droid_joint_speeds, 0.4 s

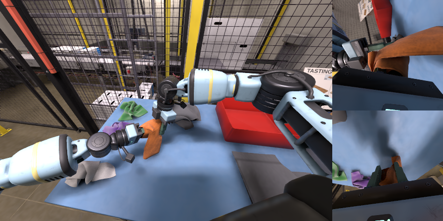R joints 124 26 -102 89 -73 72 -50, 532 -74 119, -7 23 -97, -95 -31 0, 36. L joints 101 36 -96 105 145 0 173, 524 -48 139, 31 -93 -20, 34 30 -89, 8. Torso joints 403. Base. Head -14 40. Camera 197 -21 517, 74 -19 -65, -25 -97 0

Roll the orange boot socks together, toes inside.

[0.00, 0.00, 0.00, 0.00, 0.00, 0.00, 0.00, 0.78, 0.00, 0.00, 0.00, 0.00, 0.00, 0.00, 0.00, 0.92, 0.000, 0.000, 0.000, 0.000, 0.00, 0.00]
